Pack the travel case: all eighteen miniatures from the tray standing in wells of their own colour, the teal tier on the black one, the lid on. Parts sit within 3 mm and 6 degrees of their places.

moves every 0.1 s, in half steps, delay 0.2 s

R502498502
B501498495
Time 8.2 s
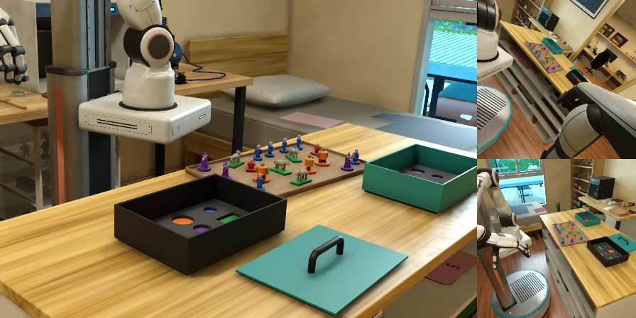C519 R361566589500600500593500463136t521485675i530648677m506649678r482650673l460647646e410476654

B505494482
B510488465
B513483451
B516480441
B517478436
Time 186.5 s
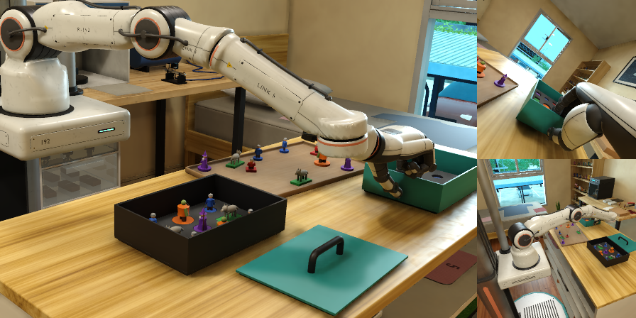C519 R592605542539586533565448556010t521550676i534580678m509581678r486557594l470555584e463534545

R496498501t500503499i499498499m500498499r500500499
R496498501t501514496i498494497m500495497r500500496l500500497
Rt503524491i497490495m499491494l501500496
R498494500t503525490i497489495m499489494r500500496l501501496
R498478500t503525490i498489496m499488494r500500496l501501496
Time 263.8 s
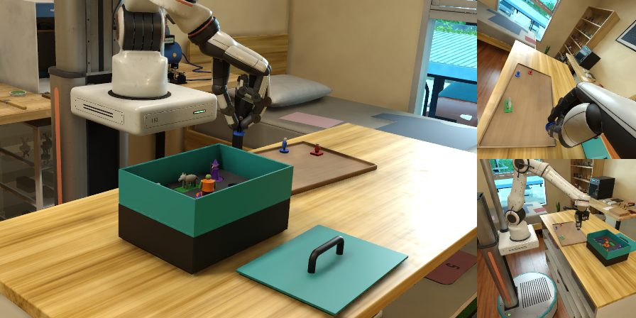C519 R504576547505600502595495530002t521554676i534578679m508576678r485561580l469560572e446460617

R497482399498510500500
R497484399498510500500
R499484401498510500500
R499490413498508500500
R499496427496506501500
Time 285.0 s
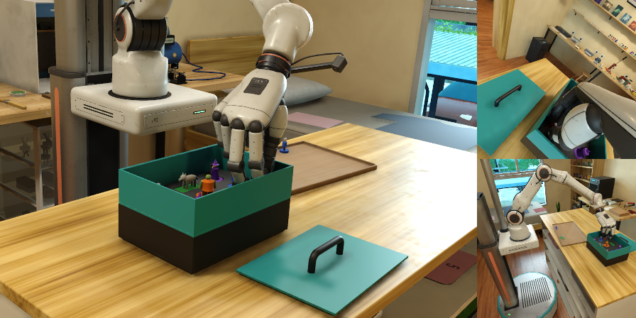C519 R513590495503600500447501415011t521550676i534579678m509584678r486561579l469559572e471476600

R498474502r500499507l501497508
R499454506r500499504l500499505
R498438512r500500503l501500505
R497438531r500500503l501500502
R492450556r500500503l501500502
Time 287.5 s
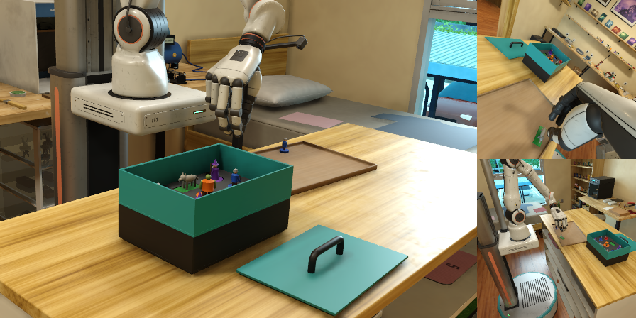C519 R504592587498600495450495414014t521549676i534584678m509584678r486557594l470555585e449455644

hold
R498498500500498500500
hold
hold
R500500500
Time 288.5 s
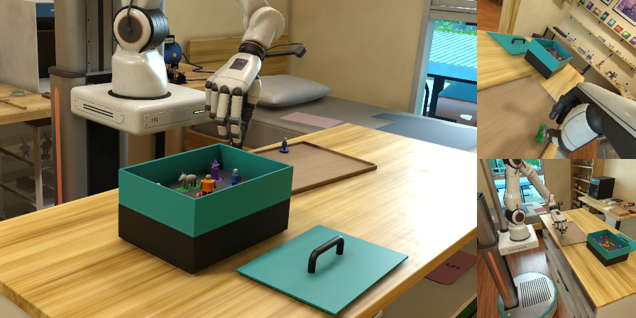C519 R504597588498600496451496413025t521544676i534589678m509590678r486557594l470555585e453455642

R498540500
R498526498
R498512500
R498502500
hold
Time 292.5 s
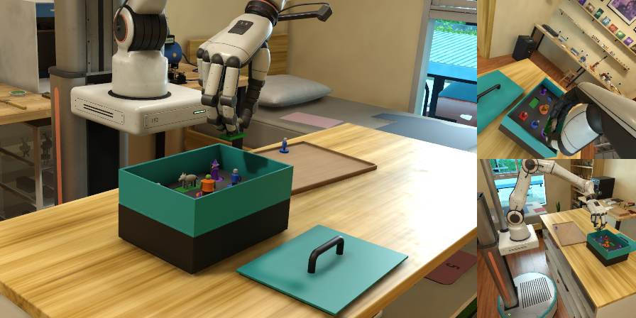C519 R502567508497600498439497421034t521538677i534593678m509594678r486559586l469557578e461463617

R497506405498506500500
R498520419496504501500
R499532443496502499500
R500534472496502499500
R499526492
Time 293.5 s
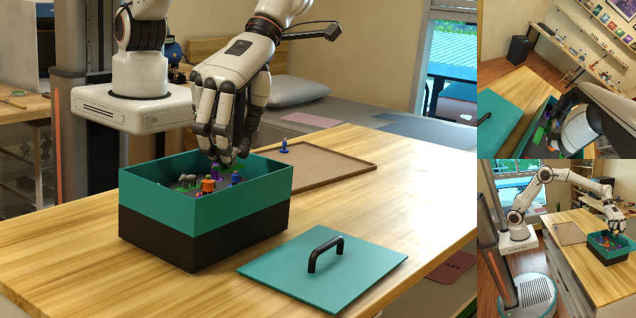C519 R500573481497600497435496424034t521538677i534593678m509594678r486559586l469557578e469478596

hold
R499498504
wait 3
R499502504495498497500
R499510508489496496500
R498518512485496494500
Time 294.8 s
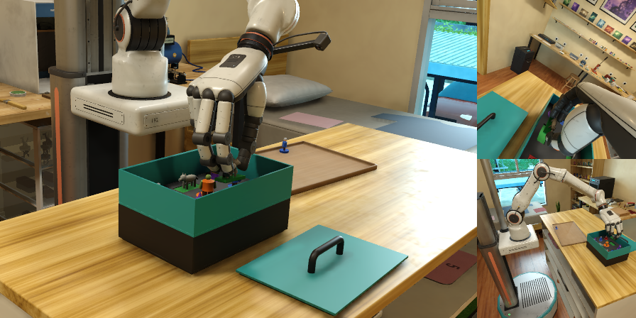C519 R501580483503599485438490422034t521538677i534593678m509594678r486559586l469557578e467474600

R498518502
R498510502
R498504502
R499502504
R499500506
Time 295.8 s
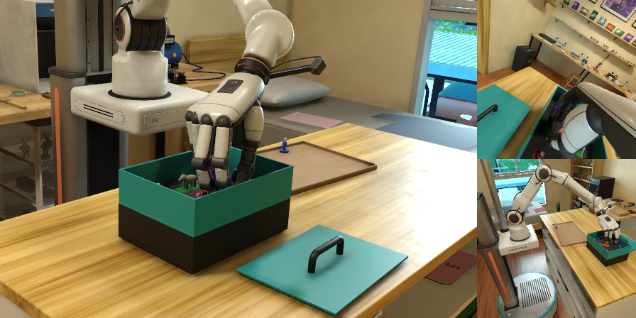C519 R501589483503599485438490422034t521539677i534593678m509594678r486559586l469557578e469476597

R501502496511500504500
hold
R498496502500498500500
hold
hold
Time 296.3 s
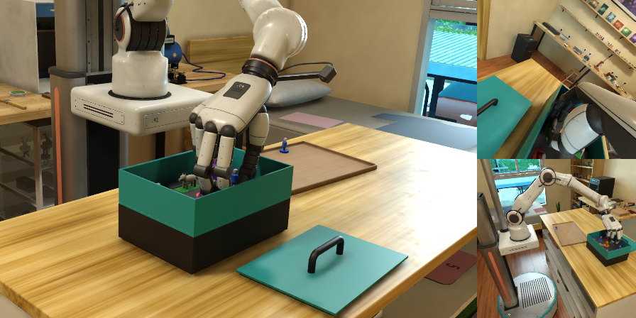C519 R501590482498600497438496422034t521539676i534593678m509594678r486559586l469557578e471481593

R500478500
R500456500
R498436502500502500500
R498430500
R497440496500504500500
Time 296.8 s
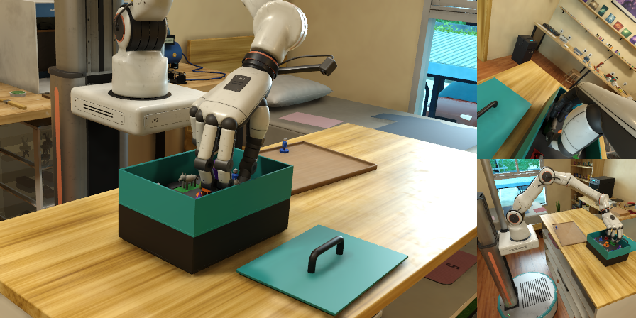C519 R501586482498600496439496421034t521539676i534593678m509594678r486559586l469557578e470480594

R495460497500508502500
R495478497
hold
hold
hold
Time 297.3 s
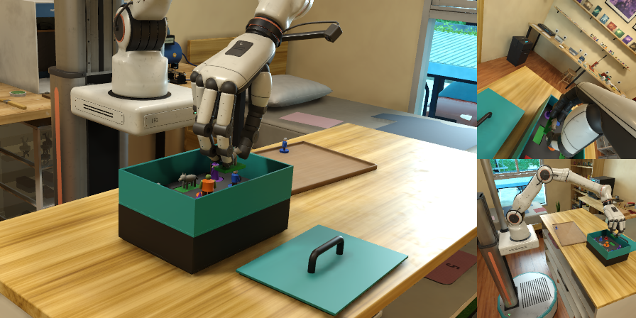C519 R501573481497600496435495424034t521539676i534593678m509594678r486559586l469557578e469477596

R499504504496498499500
R499510508491494497500
R500518512487492494500
R500526512485490494500
R500542510487492496500
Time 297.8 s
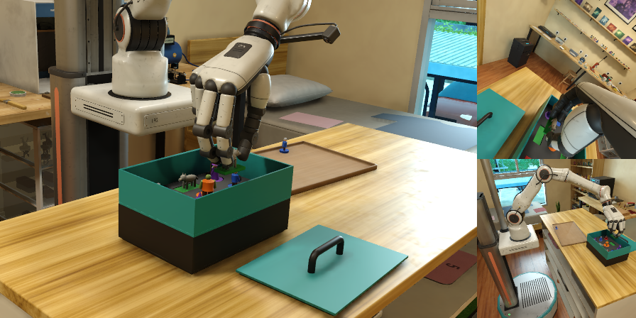C519 R501574481498600494437494423034t521539676i534593678m509594678r486559586l469557578e468476597

R499552508493496497500
R499546504
R498534502
R498520500
R498510500
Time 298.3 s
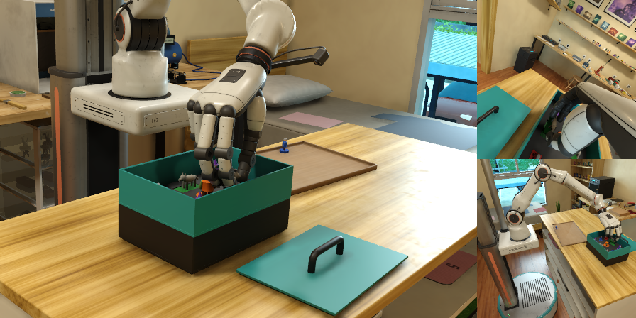C519 R501585483502599485441489420034t521539676i534593678m509594678r486559586l469557578e468475598

R498504502
R496500503
R494498501
R494498501
R498502500501500504500
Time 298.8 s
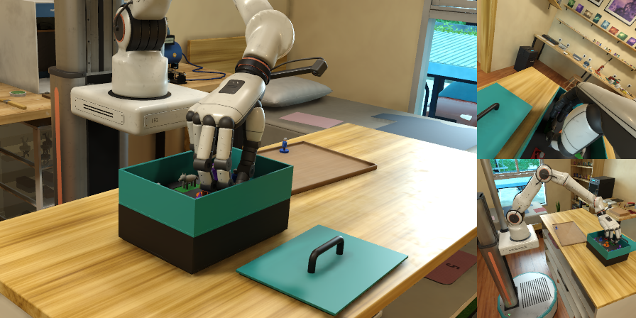C519 R501589483502599485441489420034t521539676i534593678m509594678r486559586l469557578e468476597

R502504500504500510500
R508506499506500515500
R508506499507500517500
R506504501
R503502504503500504500
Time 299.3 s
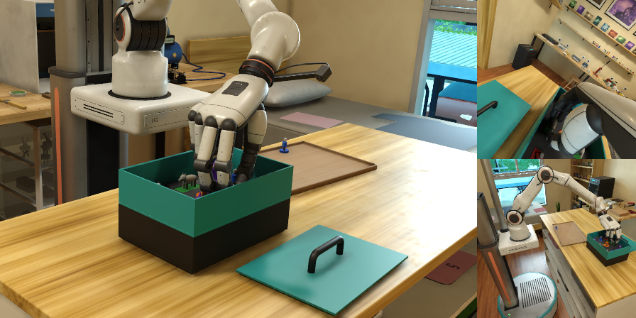C519 R501590482495599488442487420034t521538676i534593678m509594678r486559586l469557578e471479595

hold
hold
R498500500t500501500
R498502500i500499500m500499500
R498504500t500499500i500501500m500501500
R498506502t500498500i500502500m500502500
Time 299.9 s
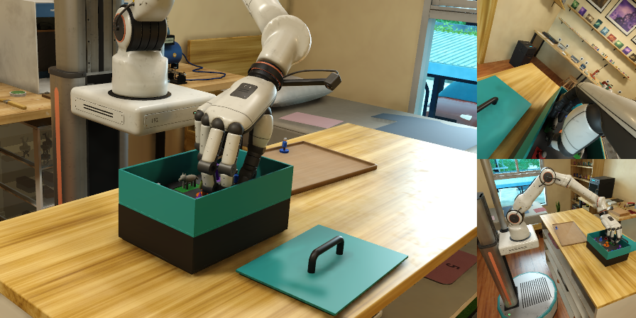C519 R501590482490599490442486420034t521539676i534593678m508594678r486559586l469557578e473481594

R498508502t500497500i500503500m500503500
R498508502t500496500i500503500m500503500
hold
R498504502t501495501
R498484502t501494501
R496460503t501493502
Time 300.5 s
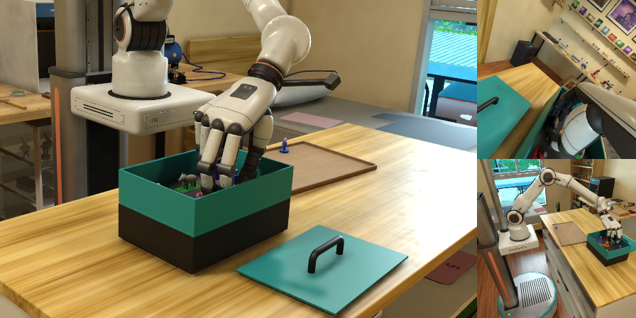C519 R502591482491599491442487419037t520539675i534597678m508598678r486559586l469557578e473481594

R498436500t500498501i500502500r500499502l500499502
R499432504t500501500r500500503l501499503
R503444520500498500500m500501500r500500503l501499505
R508464541500494500500r499500503l500500502
R512480567500490500500r499500503l500500503
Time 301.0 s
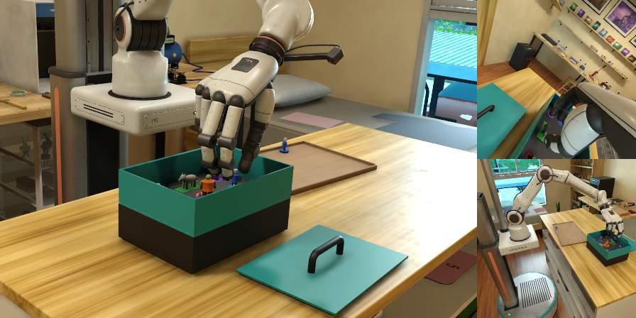C519 R502578483491599490442487419043t521534677i534598678m508598678r486558589l470556580e470477597

R518490588502486498500
R522500600502484498500r500499502l501500502
R522504604502484500500
R522510604504484499500r500499501
R522512606506482499500r500499501
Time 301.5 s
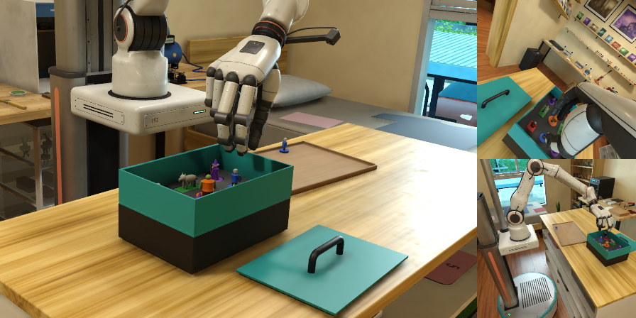C519 R507575504493599489452487413043t521535676i534599678m508599678r486558593l470555584e466467611

R522512604506484499500
R520512602504484499500
R522514602504484499500
R522514606506484499500
R522512604506482499500
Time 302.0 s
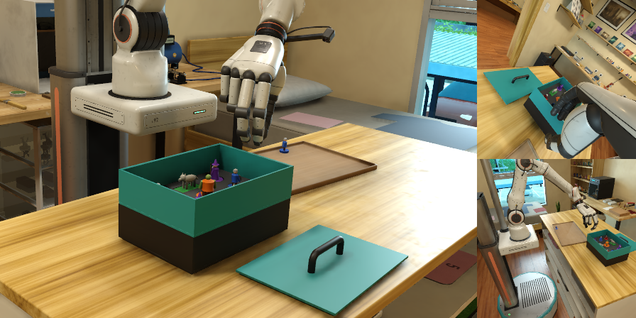C519 R514578532495599489467488406043t521535676i534599678m508599678r486557594l470556584e460459627

R522512604504482497500
R522514604504484497500
R522514604506484499500
R522514604506482499500
R524514604506482499500
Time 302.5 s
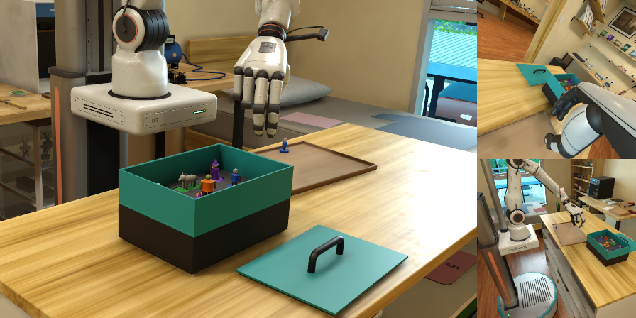C519 R521582561498599490481490402043t521535676i534599678m508599678r486557594l470556584e453456638

R524514602506484499500
R524514604506484499500
R522514602506484501500
R522514600506482501500
R524516602506482499500
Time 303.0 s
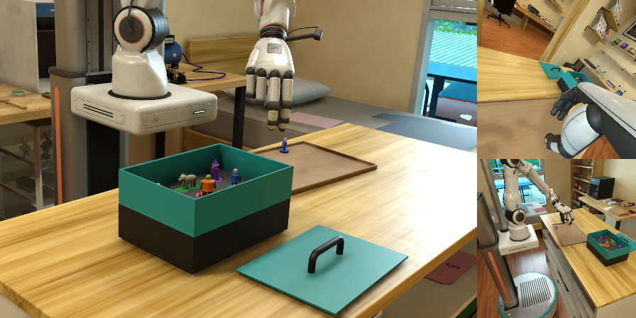C519 R528586589500600492497492400043t521534676i534599678m508599678r486557594l470556584e449455644

R524518602506484499500
R522518592506486499500
R518520576506486499500
R513522557506490501500
R507518533504494501500
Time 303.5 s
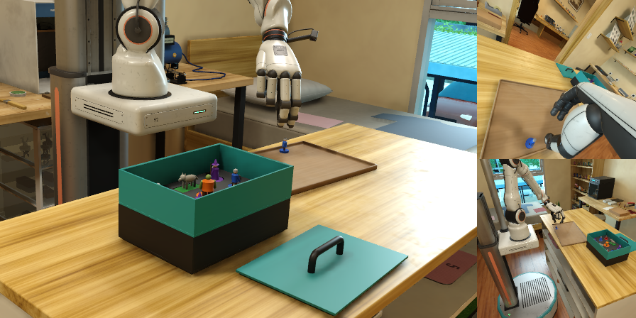C519 R534590615501600493512493401043t521534676i534599678m508599678r486557594l470556584e451455648

R504510514
R501504504
hold
hold
hold
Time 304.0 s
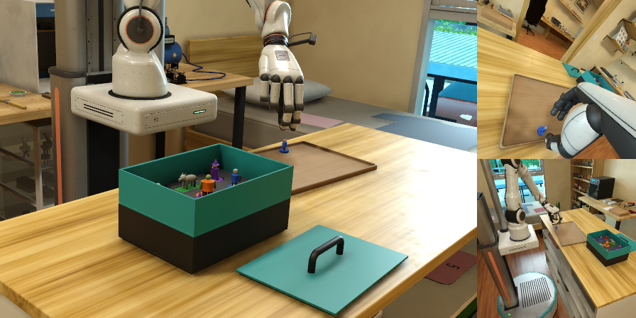C519 R536594622500600495516495401043t521534676i534599678m508599678r486557594l470556584e455456649

hold
R500498498
R499498496
hold
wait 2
R500516498t500505500i500495500m500495500
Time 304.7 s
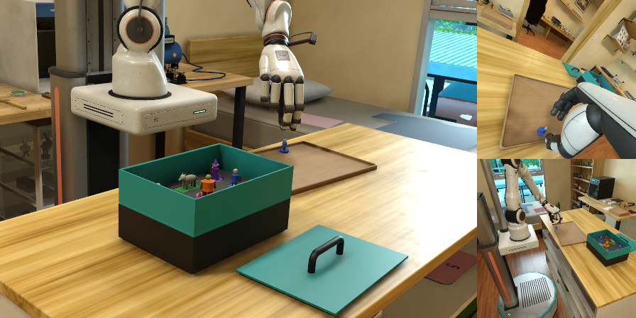C519 R536594622500600496516496401043t521534676i534599678m508599678r486557594l470556584e455456649

R502532498t500510500i500490500m500490500
R500544500t500507499i499496499m500497499r500500499l500500499
R498546500t500499500i500499500m500499500r500501500l500500501
R498540498t500502500i500497500m500497500
R498526498t500501501i500497501m500496501r500500501l500500501
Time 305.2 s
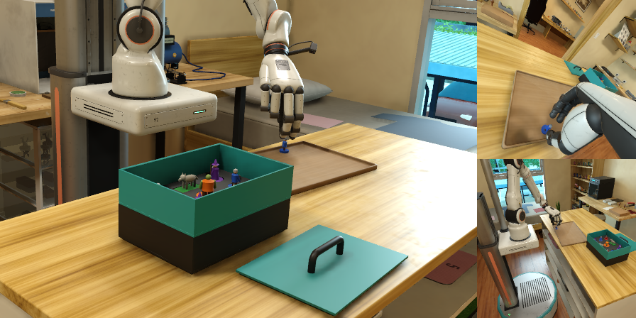C519 R536601622500600496516496401028t522543676i533592677m508592677r486557593l470556584e461457650

R498512498t500503500i500496500m500496500
R498502500t500506499i500496499m500497499r500500499l501500499
Rt501518495i499491497m500491496r500500496l501500496
Rt500501500i500499500m500499500r500500499l501500500
Rt500499500i500500501m500500501r500500497l500501498
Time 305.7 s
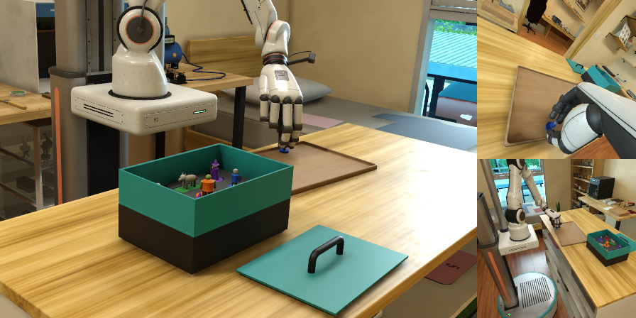C519 R537606622500600495516495401020t522546676i534587677m508588677r486557593l470555585e467459650

Rt499494503i501501502m500500503r500500502l500500502
Rt500500502i500497501m500497501r500500502
Ri500495500m500495500
Rt500505500i500494500m500494500
Rt500506500i500494500
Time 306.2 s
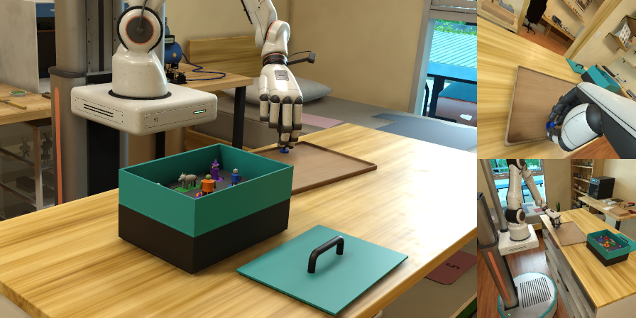C519 R536606622500600495516495401014t521548677i534584678m508584678r486557593l470555584e467459650

Rt500506500i500494500m500495500
Rt500505500i500494500m500494500
Rt500503499i499498499m500498499
Rt501507497i499497498m500497498r500501496l501501497
R498496498i499497498m500498497r500500496l501501496
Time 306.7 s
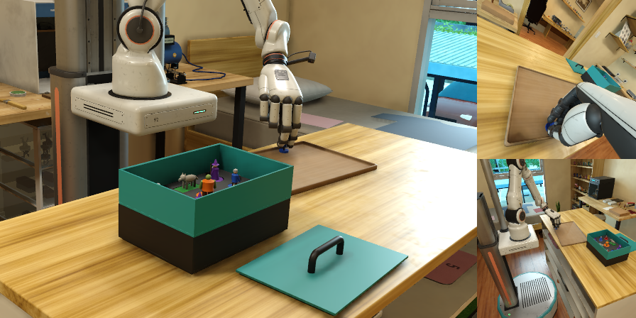C519 R536606622500600495516495401002t521553678i534576679m509577679r486557594l470555585e467459650

R498482498t501509497i499494498m500495498r500500496
R498464498t500508498r500500496l501501496
R499444496r500500496
R498436490r500501496l500501497
R497438470496498499500r500501496l500500497
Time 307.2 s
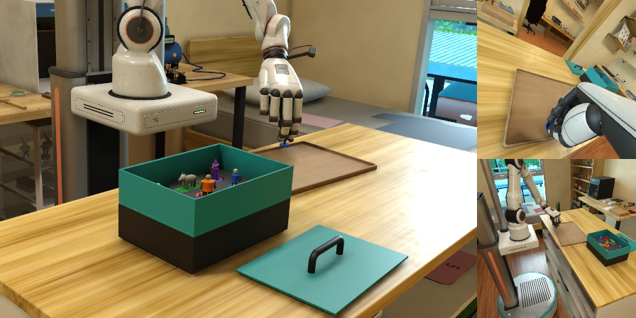C519 R536601622500600495516495401001t522554677i534576678m509577678r486557588l470557579e463458650

R495446444491496497500
R494458422490494498500r499501496l500501497
R494464408488492498500
R493472400485492496500r499501497l500501497
R490478398483494497500
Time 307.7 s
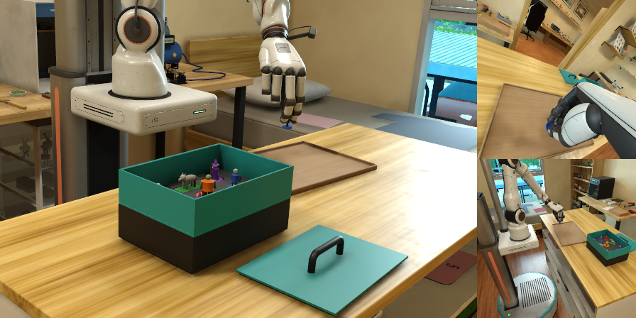C519 R536586608502599490520490403001t522554677i534576678m509577678r486558582l469558575e449455647

R491482400483494497500r500502498l500501498
R490482398483492495500
R487484401485492494500
R485488401485494494500
R484488397485494494500
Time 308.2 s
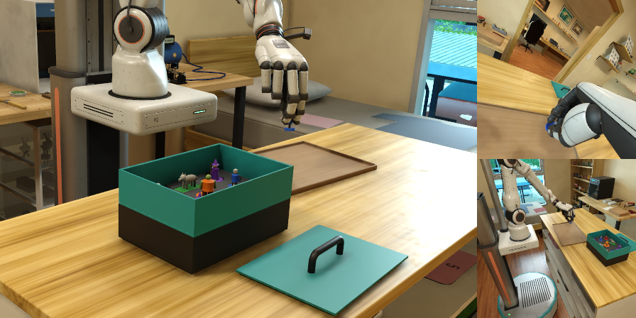C519 R534581580506597478527477406001t522554677i534576678m509577678r486560579l469560572e444454645

R482488400485492494500
R478488400485492494500
R476488400487492494500
R473488401487492494500
R469488402489492494500
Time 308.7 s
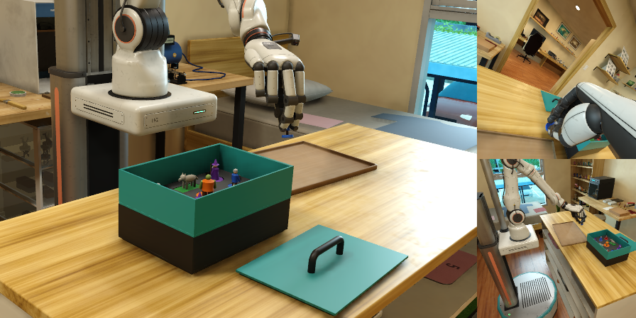C519 R529577551512594468533466412001t522554677i534576678m509577678r486560579l469560572e446455641

R467486406491492495500
R464486409491492495500
R460486411491492495500
R457488416495492497500
R456486422498492498500
